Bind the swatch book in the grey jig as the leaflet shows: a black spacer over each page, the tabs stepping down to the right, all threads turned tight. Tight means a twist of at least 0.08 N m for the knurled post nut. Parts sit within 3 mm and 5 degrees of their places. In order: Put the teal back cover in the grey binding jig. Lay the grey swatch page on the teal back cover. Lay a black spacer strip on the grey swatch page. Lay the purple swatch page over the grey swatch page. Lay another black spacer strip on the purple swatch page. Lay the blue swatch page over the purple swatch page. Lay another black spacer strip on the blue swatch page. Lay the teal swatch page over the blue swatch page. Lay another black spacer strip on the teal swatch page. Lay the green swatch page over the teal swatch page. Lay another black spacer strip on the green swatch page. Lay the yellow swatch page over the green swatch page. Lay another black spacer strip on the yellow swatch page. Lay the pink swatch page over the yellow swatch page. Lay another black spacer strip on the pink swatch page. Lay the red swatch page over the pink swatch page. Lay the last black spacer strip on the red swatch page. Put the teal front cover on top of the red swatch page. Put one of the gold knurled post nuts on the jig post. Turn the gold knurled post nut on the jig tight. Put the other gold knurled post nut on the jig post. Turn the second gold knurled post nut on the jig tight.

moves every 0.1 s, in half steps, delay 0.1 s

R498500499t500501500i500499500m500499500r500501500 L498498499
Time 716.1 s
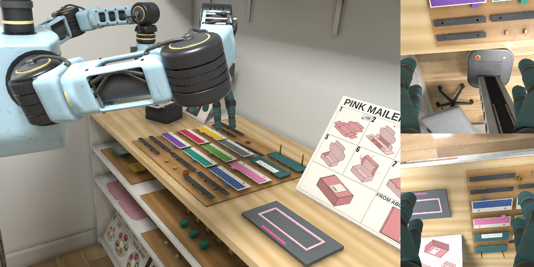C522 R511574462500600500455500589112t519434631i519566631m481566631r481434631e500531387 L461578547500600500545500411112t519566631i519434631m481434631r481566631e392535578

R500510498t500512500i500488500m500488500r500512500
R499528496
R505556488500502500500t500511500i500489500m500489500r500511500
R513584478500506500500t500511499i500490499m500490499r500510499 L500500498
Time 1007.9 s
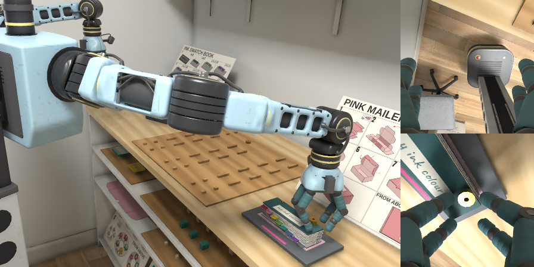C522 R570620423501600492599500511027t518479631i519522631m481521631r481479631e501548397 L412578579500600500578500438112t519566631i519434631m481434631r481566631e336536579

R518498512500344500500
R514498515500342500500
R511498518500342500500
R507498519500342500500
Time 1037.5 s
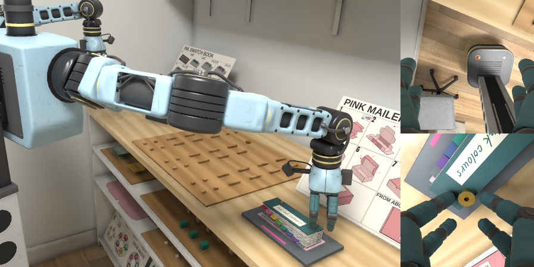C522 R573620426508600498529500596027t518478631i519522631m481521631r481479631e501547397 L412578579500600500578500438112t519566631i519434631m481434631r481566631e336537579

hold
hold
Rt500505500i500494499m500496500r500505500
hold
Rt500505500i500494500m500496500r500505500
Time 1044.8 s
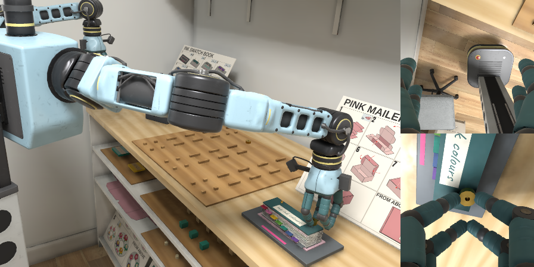C522 R572621424506600494570500571014t518485630i519515631m481506628r481493627e501547397 L412578579500600500578500438112t519566631i519434631m481434631r481566631e336537579

R495498497500532498500
R495498497
hold
hold
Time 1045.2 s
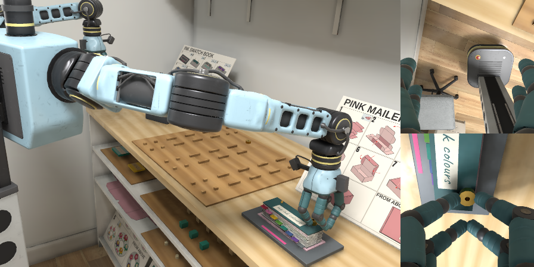C522 R572621424505600493581500559014t518485630i519515631m481506628r481493628e501547397 L412578579500600500578500438112t519566631i519434631m481434631r481566631e336537579

hold
hold
R496498499500508500500
R496498499500518500500
R495498497500526500500
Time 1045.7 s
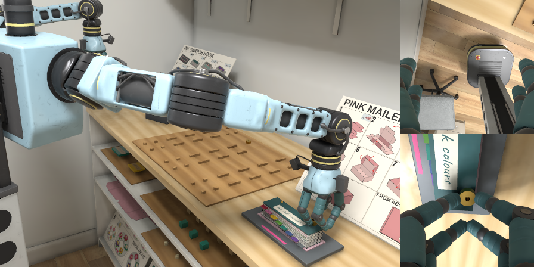C522 R572621423505600493582500557014t518485630i519516631m481506628r481493628e501547397 L412578579500600500578500438112t519566631i519434631m481434631r481566631e336537579

R493498498500528500500
R493498498500530500500
R493498498500528500500
R496498499500522500500
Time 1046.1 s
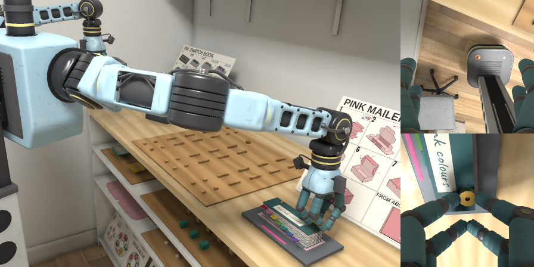C522 R571621423504600492590500544014t518485630i519515631m481506628r481493628e501547397 L412578579500600500578500438112t519566631i519434631m481434631r481566631e336537579

R496498499
hold
hold
hold
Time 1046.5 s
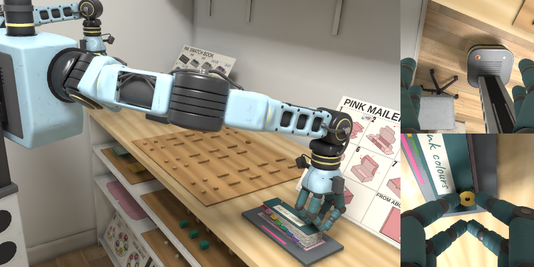C522 R571621423503600492593500537014t518485630i519515631m481506628r481493628e501547397 L412578579500600500578500438112t519566631i519434631m481434631r481566631e336537579

hold
R496498499500510500500
R496498499500518500500
R494498500500526500500
R493498498500528500500
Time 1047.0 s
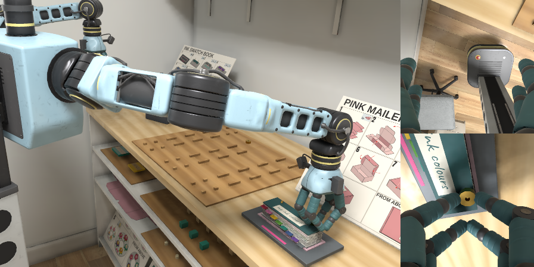C522 R570621423502600492595500532014t518485630i519515631m481506628r481493628e501547397 L412578579500600500578500438112t519566631i519434631m481434631r481566631e336537579

R493498498500530498500
R493498498500530498500
hold
R496498499500514500500
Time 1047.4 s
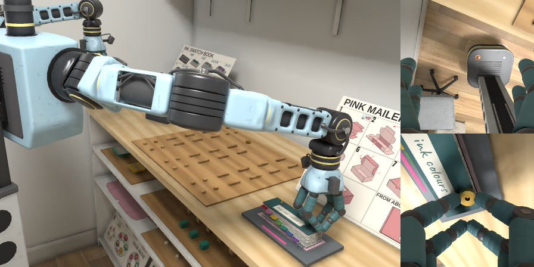C522 R570621423502600491598500517014t518486630i519515631m481506628r481493628e501547397 L412578579500600500578500438112t519566631i519434631m481434631r481566631e336537579

hold
hold
hold
hold
R496498501500508500500
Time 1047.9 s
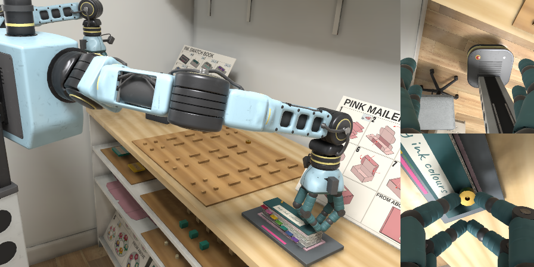C522 R570621423501600491599500514013t518486630i519515631m481506628r481493628e501547397 L412578579500600500578500438112t519566631i519434631m481434631r481566631e336537579

R494498500500518500500
R494498500500526500500
R494498500500530500500
R494498500500530500500
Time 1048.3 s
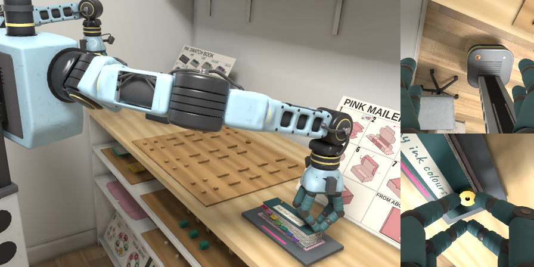C522 R569621423500600491600500505013t518486630i519515631m481506628r481493628e501547397 L412578579500600500578500438112t519566631i519434631m481434631r481566631e336537579

R494498500500530498500t501509497i499485494
Ri499485494
Ri499485494
R496498501500506500500i499485494
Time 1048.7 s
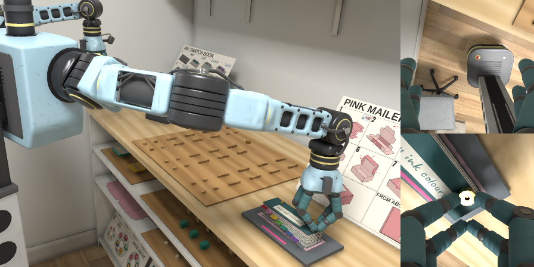C522 R569621423499600491600500491013t518486630i519515631m481506628r481493628e501547397 L412578579500600500578500438112t519566631i519434631m481434631r481566631e336537579

Ri499486494
Ri499485494
Ri498485494
Rt501507498i499489496m500496498r500504498
Rt500502500i500496499m500499500r500501500
Rt500499500i500501500m500501500r500499500
Rt500497500i500503500m500503500r500497500
Rt500495500i500505500m500505500r500495500
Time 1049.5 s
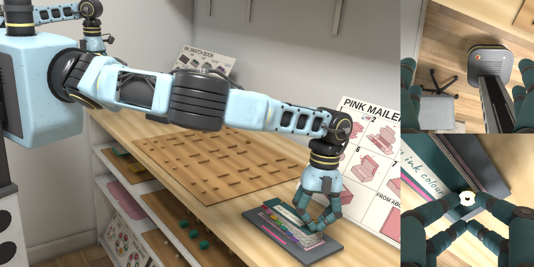C522 R569621423499600491599500490014t518485631i519516631m481506628r481493628e501547397 L412578579500600500578500438112t519566631i519434631m481434631r481566631e336537579

Rt501493500i500506500m500510502r500491502
R498498499t501493500i500503500m500511502r500490502
Rt501494500m500509502r500491502
R498498499500494500500t501496501m500506502r500494502
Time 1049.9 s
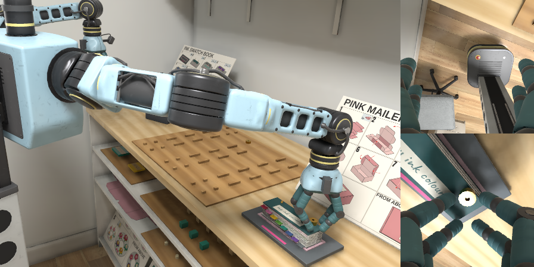C522 R569621423499600491599500489027t518479631i519522631m481515629r481485629e501547397 L412578579500600500578500438112t519566631i519434631m481434631r481566631e336537579

R504496499502458500500t500499500m500504501
R511496501502416500500t500501501r500498501
R514496505502380500500t500502500
R514498507500370500500t500503500r500499500
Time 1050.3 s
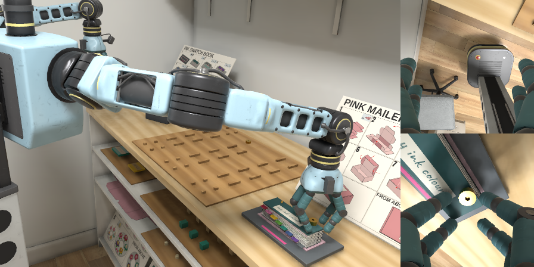C522 R569621423500600492600500506030t519476631i519522631m481521631r481479631e501546397 L412578579500600500578500438112t519566631i519434631m481434631r481566631e336537579

R510500506500400498500
R505500505500440498500
hold
R500498500
